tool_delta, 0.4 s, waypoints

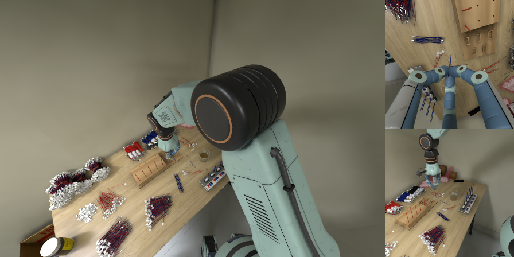R -103 606 360, 5 100 1, 10 -2 99, 0, tips 0 -9 147, 6 3 145, -5 3 145. Base. Camera 796, 0 76 66, 100 0 0

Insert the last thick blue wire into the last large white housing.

R427477503502498433500t500506497i494496496m507495495 B501500500
